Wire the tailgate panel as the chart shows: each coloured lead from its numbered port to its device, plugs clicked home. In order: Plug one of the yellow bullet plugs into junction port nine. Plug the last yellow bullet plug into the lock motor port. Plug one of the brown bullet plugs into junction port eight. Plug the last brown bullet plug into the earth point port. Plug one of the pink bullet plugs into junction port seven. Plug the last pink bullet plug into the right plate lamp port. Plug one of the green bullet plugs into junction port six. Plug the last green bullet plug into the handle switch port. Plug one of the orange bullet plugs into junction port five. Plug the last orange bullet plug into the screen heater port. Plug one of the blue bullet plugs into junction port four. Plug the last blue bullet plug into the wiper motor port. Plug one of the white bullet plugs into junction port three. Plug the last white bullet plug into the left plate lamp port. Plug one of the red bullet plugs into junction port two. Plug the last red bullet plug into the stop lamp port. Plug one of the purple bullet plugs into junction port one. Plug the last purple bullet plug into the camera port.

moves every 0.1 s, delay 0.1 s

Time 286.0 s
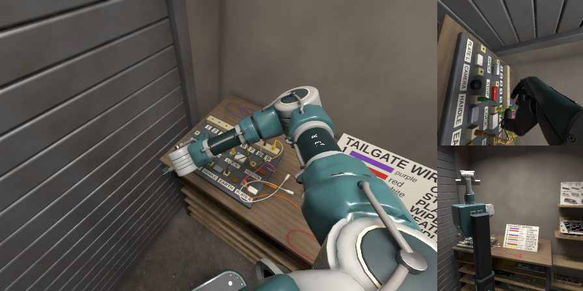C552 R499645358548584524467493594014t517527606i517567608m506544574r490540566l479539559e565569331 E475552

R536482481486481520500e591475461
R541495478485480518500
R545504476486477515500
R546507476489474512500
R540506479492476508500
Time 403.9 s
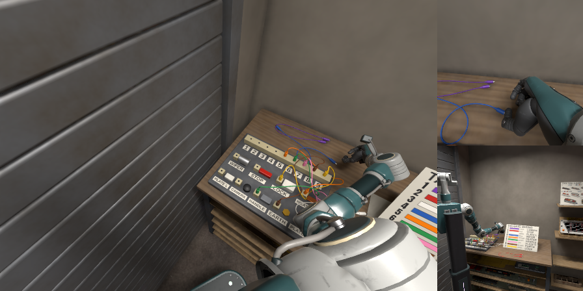C552 R639661365470588536577500564011t517528606i517566608m506543574r490540566l479539559e567627285 E475552

R483441495493500494500
R475444492493500494500
R471452491493499494500
R470462490494499495500
R472469491495500497500
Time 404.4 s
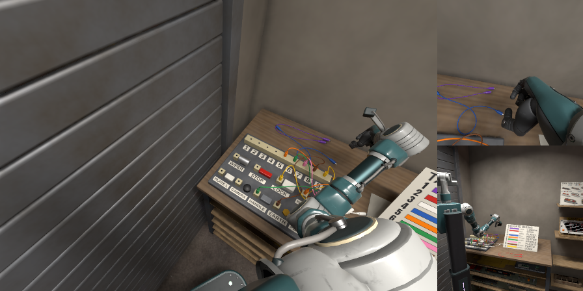C552 R629635362480594526577499564011t517528606i517566608m506543574r490540566l479539559e563627286 E475552

R477478492496500498500
R483485494497499498500
R489491496498499499500
R494494497
R497497498499500500500
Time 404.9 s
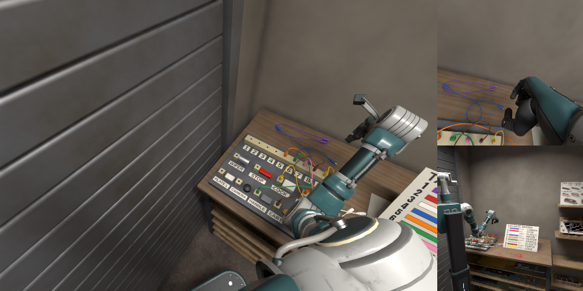C552 R620626359483596521577499564011t517528606i517566608m506543574r490540566l479539559e561628287 E475552

hold
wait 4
R500500498
hold
hold
hold
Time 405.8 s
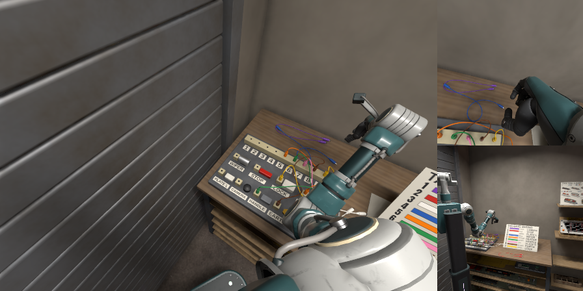C552 R620626359484597520577500564011t517528606i517566608m506543574r490540566l479539559e561628287 E475552

B500499505
B500497518
B501495536
B502493553
B503491562
B503490564
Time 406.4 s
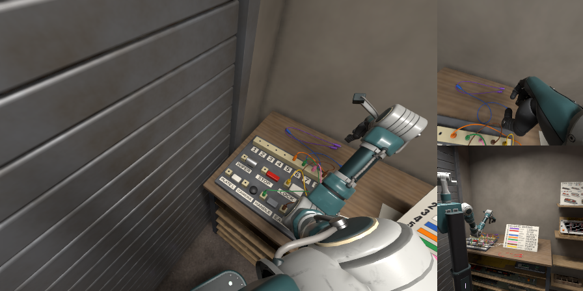C552 R620626359483597520577500564011t517528606i517566608m506543574r490540566l479539559e560628289 E475552

B503492557
B502494543
B501497524
hold
hold
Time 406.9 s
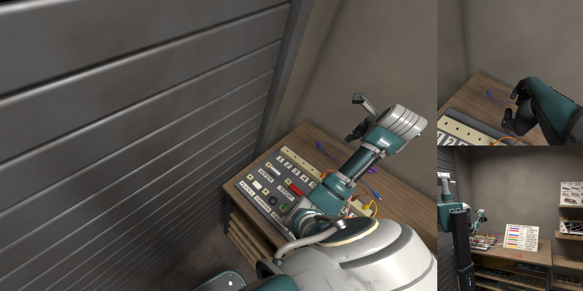C552 R620626358484597520577500564011t517528606i517566608m506543574r490540566l479539559e561628286 E475552

hold
hold
hold
R502507504501502500500t500497500i500502499
R506515510501505501500t500496500i500504499
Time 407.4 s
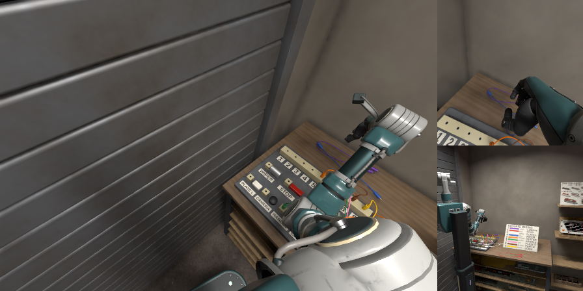C552 R620626359484597520577500564012t517528606i517566608m506543574r490540566l479539559e561628287 E475552

R509525517501507502500i500503500
R512531522502509502500
R514539526503511502500
R515545528504513502500
R514549528504514501500
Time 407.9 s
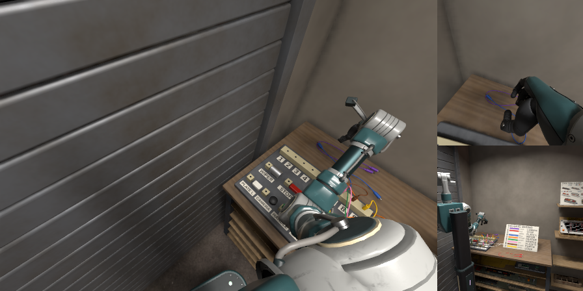C552 R626642370484595526586501552017t517524606i517569608m506543574r490540566l479539559e558626291 E475552

R513551526504513501500
R511550522504512501500
R510547517504512501500
R507541514503511500500
R505535511503509500500
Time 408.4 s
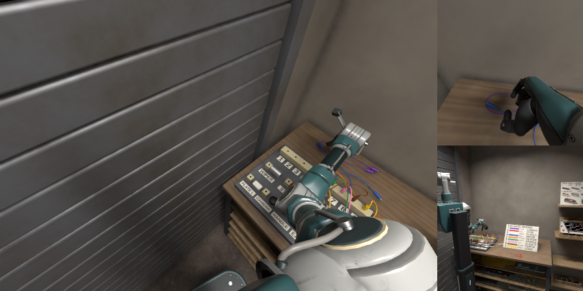C552 R633667382488593534595501532017t517524606i517569608m506543574r490540566l479539559e558623297 E475552

R503526508502506500500
R503519504502505500500
R501511502
R500506501501502500500
hold
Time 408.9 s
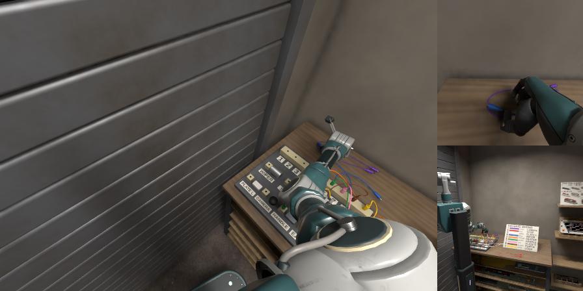C552 R634679386490592538597500524017t517524606i517569608m506543574r490540566l479539559e560620300 E475552

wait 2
R500499498
hold
R499500499
R496502502502499500500
R494505505504498500500
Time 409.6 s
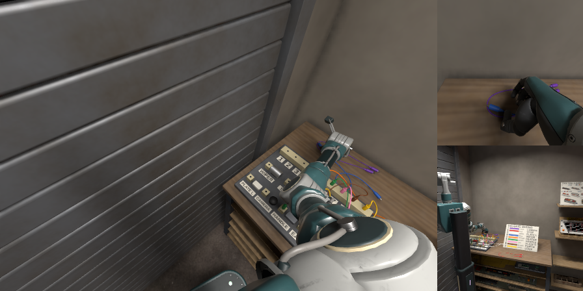C552 R634679387491592538597500523017t517524606i517569608m506543574r490540566l479539559e561620300 E475552

R492508507505498501500
R492509507506498501500
R492510508506497502500
R493511506506498502500
R496511504505499501500
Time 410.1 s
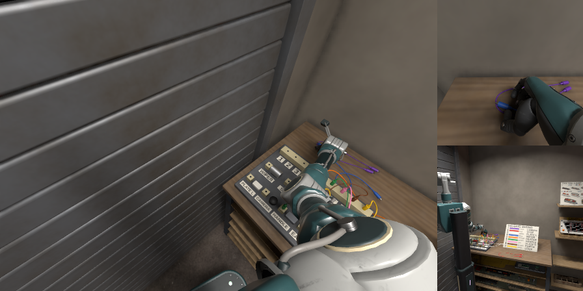C552 R631684392487588546596500527017t517524606i517569608m506543574r490540566l479539559e563619300 E475552

R498509502504500501500
R499505500
R498502499502500500500
R498501499
hold
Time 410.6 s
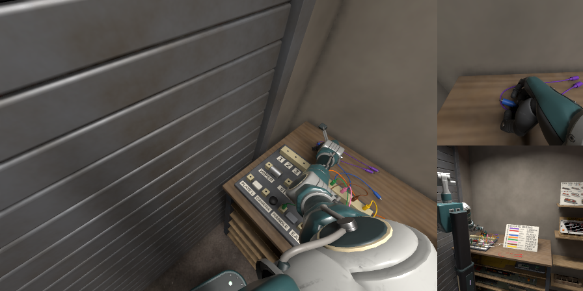C552 R630688393486585551596499528017t517524606i517569608m506543574r490540566l479539559e565618301 E475552

hold
Rt500503500i500497500
Rt500505500i500495500
Ri500495500
Ri501495500
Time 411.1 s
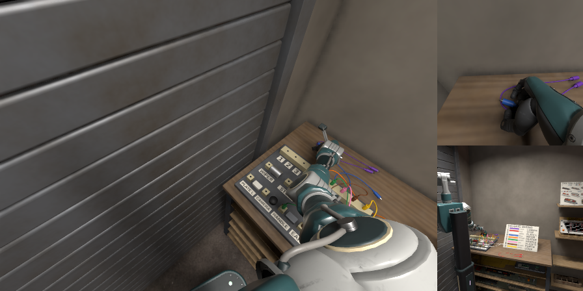C552 R630688394486585551596499528011t518528606i517565608m506543574r490540566l479539559e565618301 E475552

Rt500502500i501495500
Rt500502500i501495500
Rt499503500i500495500
Rt499503500i500495500
Rt499504500i500495500
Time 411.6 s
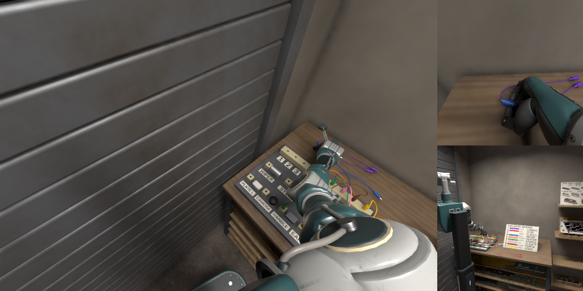C552 R630688394486585551596499528005t518531606i518559608m506543574r490540566l479539559e565618301 E475552

Rt500504500i501495500
Rt500503499i501496498
Rt501510495i502490493m500500498r500500497l500500498
Rt501517491i503484489m500500497
Rt502518490i504483489m500500497r500500497l501500497
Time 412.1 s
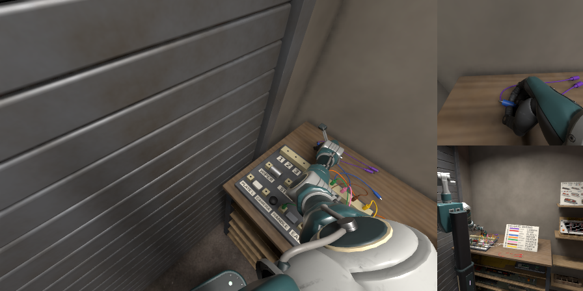C552 R630688394486585551596499528001t518534606i519556607m506543573r490540565l479539558e565618301 E475552

Rm500500497r500500497
Rm500500497l501501498
R499501499m500500497r500500497l500500498
Rm500500497l500500498
R498500499m500500497r500501497l500500498
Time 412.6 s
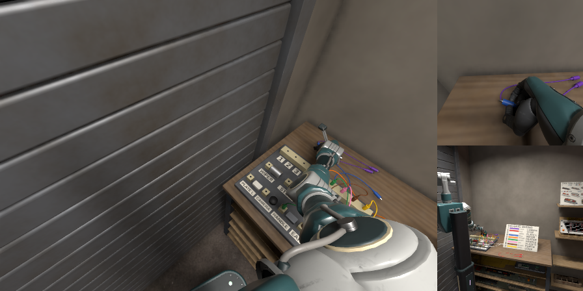C552 R630688394486585551596499528000t518534606i519555607m506543568r490540561l479540555e565617301 E475552

hold
Rm500501497r500501497l500501498
hold
hold
Rm500501499r500501499l500501499
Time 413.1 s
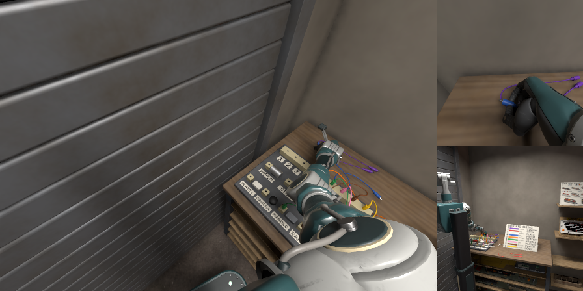C552 R630688394486585551596499528001t518534606i519555607m506545563r490543556l478542551e565618301 E475552

hold
hold
hold
Rr499501499
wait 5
R498493498
R499484498
R500472497t501516492i503485491
R501464495499499500500t500511494i502488494m500500499
R503458490497498499500t501508496i502491496r500501499
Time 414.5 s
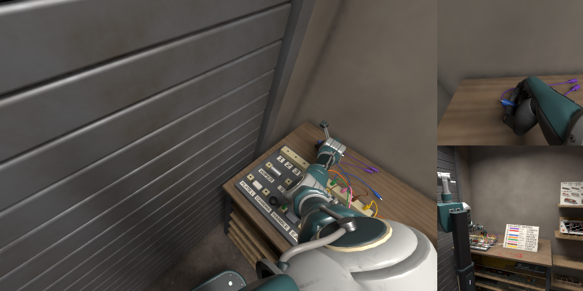C552 R630681393486585551596499528001t518534606i519555608m506545563r489543556l478542551e560621299 E475552

R506455486495496499500t501510495i501489494r500501500
R507454483494496499500t501512494i500488493
R508455482494495498500t502514492i501486491m500500501
R507462483495496498500t502516491i500485490
R506469486496496499500t503517490i502484489
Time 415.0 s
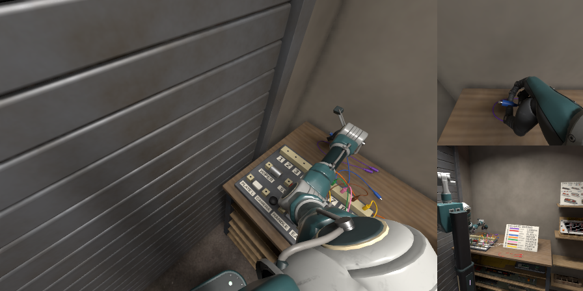C552 R633659386485590542594500534001t517534607i519555608m506545562r490543556l478542551e561623296 E475552

R503479490497497500500t503518489i503483489
R502487494t503514492i503487492
R501494497499500500500t502509495i502491495m500500499r500500499l500501499
Rt502508496i502492496
hold
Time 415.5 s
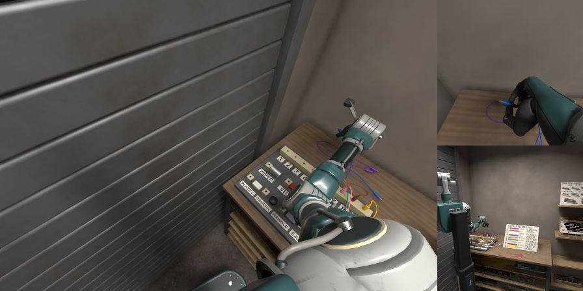C552 R635651383485591538593501536001t518534607i520555608m506545562r490543555l478542550e562622296 E475552

Ri500491495l501499500
R500498498
R502492493500498499500
R506484487499496499500
R511474479497493498500
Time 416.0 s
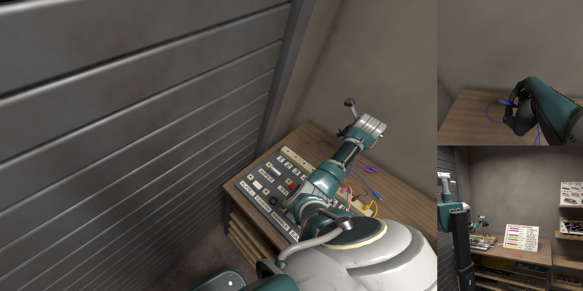C552 R636649381485592537593500538001t518534607i519555608m506545562r490543555l478542550e564622294 E475552

R515467473496492498500
R518460467496490498500t501510495m500500501r500500501l500500501
R520455463496488498500t501511494i502489493
R521452461496487497500t501513493i502487492
R521452461495487497500t502515492i503486491
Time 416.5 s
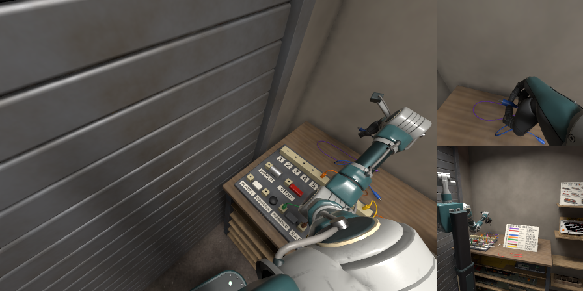C552 R644631366483594528585500553001t518534607i519555608m506545563r490543556l478542551e577620289 E475552

R520452461495488496500t502517491i503484490
R520452462495488496500t502518489i503483488
R520451463494488495500t502517490i503484489
R519450464493487493500
R516448466491487490500t501514493i502487492m500500499r500500499
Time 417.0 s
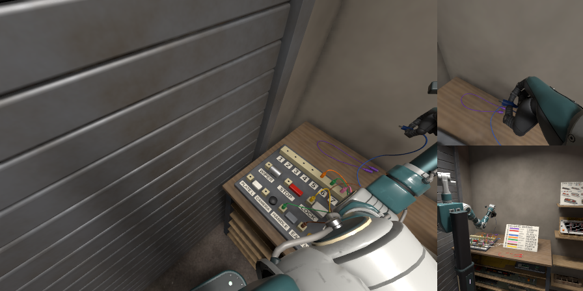C552 R656604345487598514570499571001t518534606i519555608m506545563r490543556l478542551e594609285 E475552

R513446469489487488500t501509495i501491495l500501499
R510443473488487484500t501508496
R507442477487487481500t502509495l501500500
R504443482487488480500t501509495
R502446487488489481500i502491495m500500501
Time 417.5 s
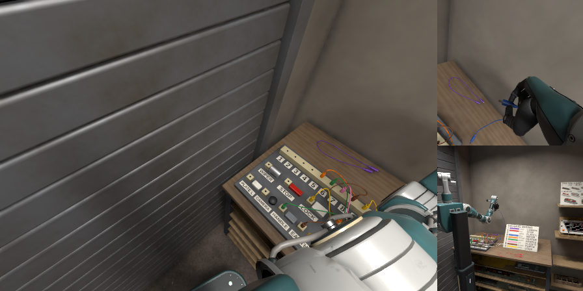C552 R663578332511599495553499585001t518534607i519555608m506545562r490543555l478542550e608592282 E475552

R500452491490490483500
R499457493492492485500
R498463495494493488500
R498469496496495490500
R498476497497496492500
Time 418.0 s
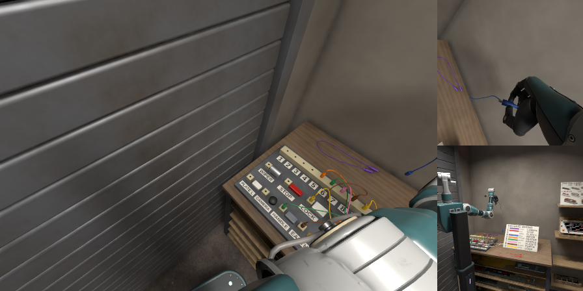C552 R664555328538591484539500592001t518534607i519555608m506545563r490543555l478542551e614579283 E475552

R499482497498497493500
R499487498498498495500
R499492499499499497500
R498496499
hold
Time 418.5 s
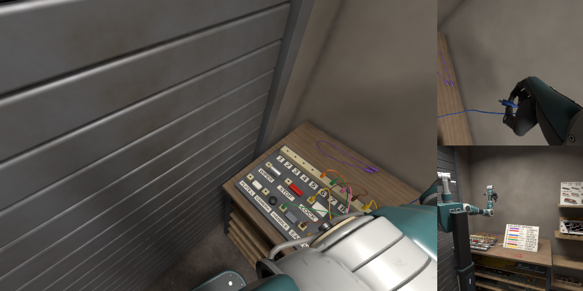C552 R665548327547587482535500594001t518534607i519555608m506545563r490543555l478542551e615576283 E475552

hold
hold
hold
hold
hold
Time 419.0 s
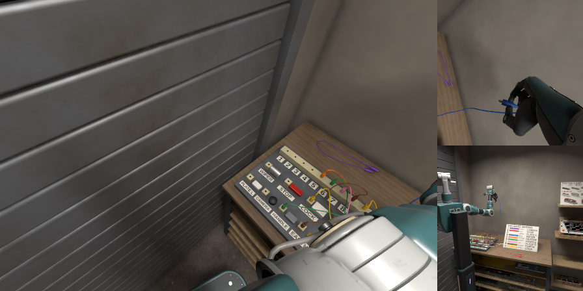C552 R664548327547587483535500594001t518534607i519555608m506545563r490543555l478542551e615576283 E475552

hold
hold
hold
hold
hold
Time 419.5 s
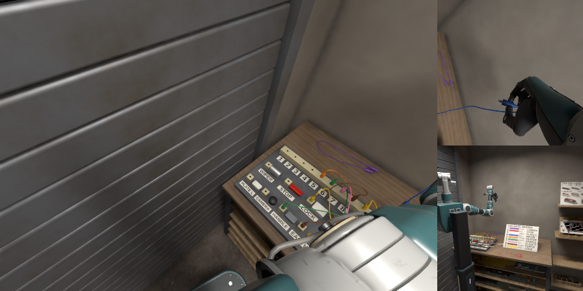C552 R664548327547587483535500594001t518534607i519555608m506545563r490543555l478542551e615576283 E475552

hold
hold
hold
hold
hold
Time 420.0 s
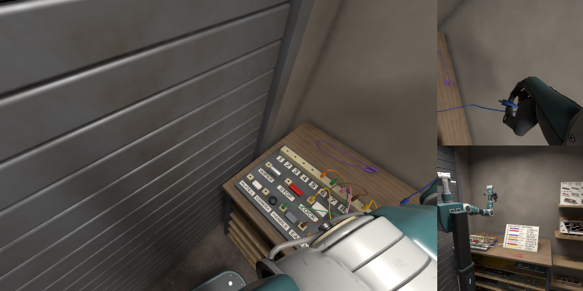C552 R664548327547587483535500594001t518534607i519555608m506545563r490543555l478542551e615576283 E475552

hold
hold
hold
hold
hold
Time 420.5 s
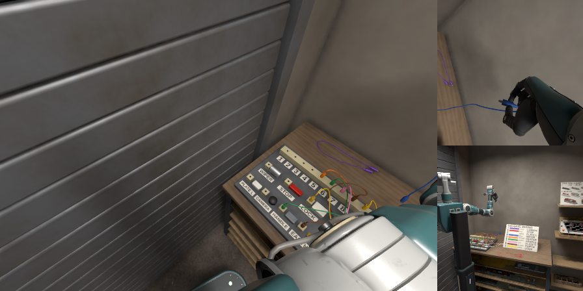C552 R664548327547587483535500594001t518534607i519555608m506545563r490543555l478542551e615576283 E475552

hold
hold
hold
hold
hold
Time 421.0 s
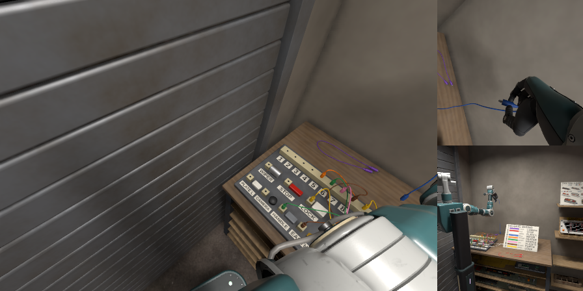C552 R664548327547587483535500594001t518534607i519555608m506545563r490543555l478542551e615576283 E475552

hold
hold
hold
hold
hold
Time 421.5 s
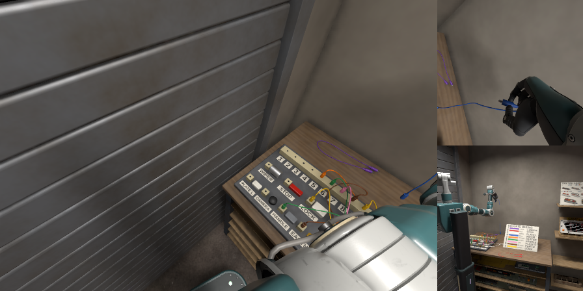C552 R664548327547587483535500594001t518534607i519555608m506545563r490543555l478542551e615576283 E475552

hold
Rt501508496
hold
hold
hold
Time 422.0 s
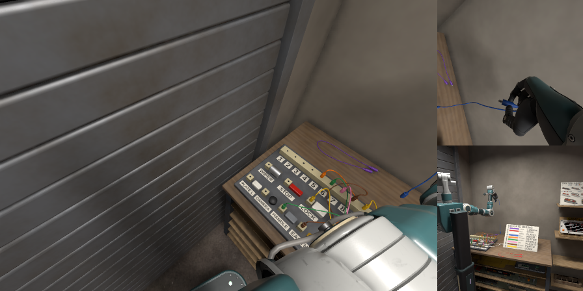C552 R664548327547587483535500594001t518534607i519555608m506545563r490543555l478542551e615576283 E475552

hold
hold
hold
hold
hold
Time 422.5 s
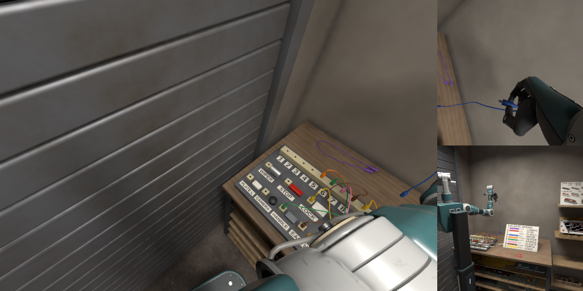C552 R664548327547587483535500594001t518534607i519555608m506545563r490543555l478542551e615576283 E475552

hold
hold
hold
hold
hold
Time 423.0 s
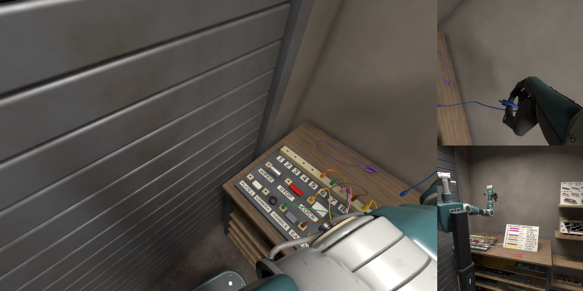C552 R664548327547587483535500594001t518534607i519555608m506545563r490543555l478542551e615576283 E475552

hold
hold
hold
hold
hold
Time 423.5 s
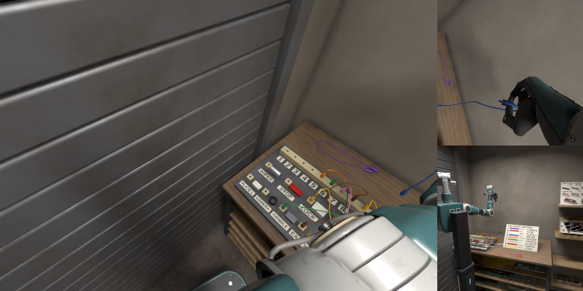C552 R664548327547587483535500594001t518534607i519555608m506545563r490543555l478542551e615576283 E475552

R496505503
R493511506500502500500
R493514508500503501500
R493514508500503501500
R493514508500502501500
R493514508501502501500
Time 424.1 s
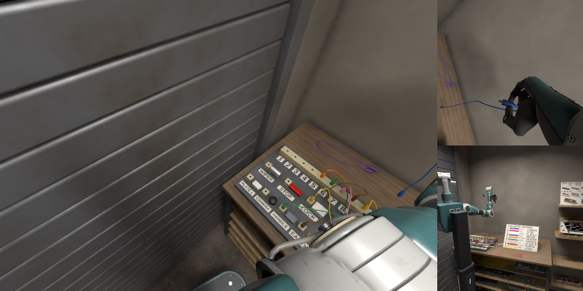C552 R662555331545587481539500592001t518534607i519555608m506545563r490543555l478542551e614581282 E475552

R493513508501503501500
R493513508
R493514508500503500500
R493514508500503501500
R493513508501503501500e499506496
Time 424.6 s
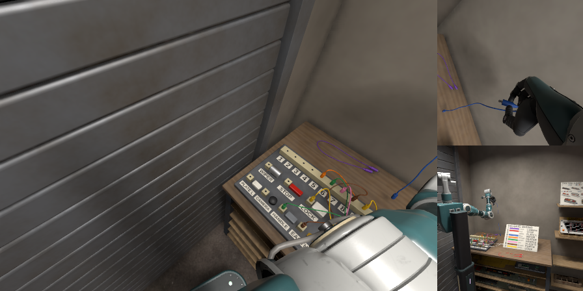C552 R659562335544587479543500590001t518534607i519555608m506545563r490543555l478542551e612585281 E475552

R493513507501502501500
R494514507500502500500
R494513506500503501500
R496510497501503501500
R498507486501504501500
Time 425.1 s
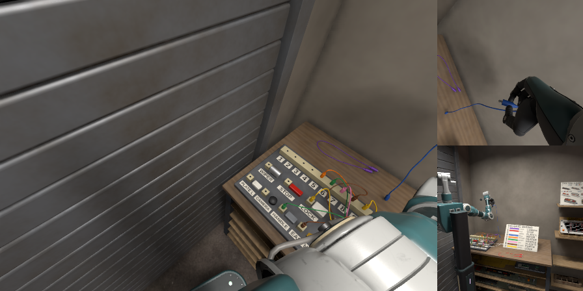C552 R656569339541588478547500588001t518534607i519555608m506545563r490543555l478542551e611589280 E475552

R499507475501504501500
R499508469501505502500
R500510464501506502500
R500511460501507502500i501491494
R500513456501508502500e495518480
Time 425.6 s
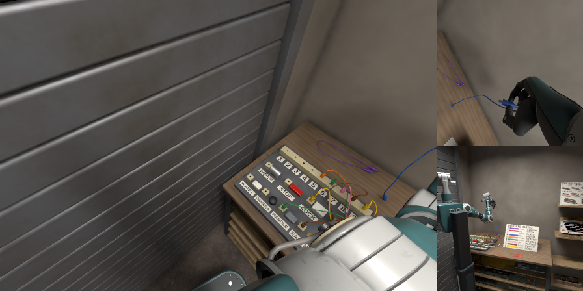C552 R656573325537590476555499584001t518534607i519555608m506545563r490543555l478542551e608598275 E475552

R499514454501509503500t501510495i502489493e502513463
R499518454501509502500t501512494i503488492e502513456
R499521456501508501500t501511495i502488493e494518462
R498528466500506501500t501508496i502491495e485524472
R497533477499505500500t501509495i502490494e481524477
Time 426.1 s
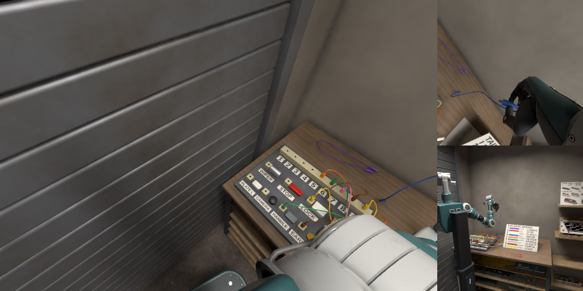C552 R656583303531592474566499575001t517534607i520555608m506545563r490543555l478542551e605607258 E475552

R497533487t501508496i499491495
R497528492498502499500
R497521495t502508496
R497514497499501499500
R498507499
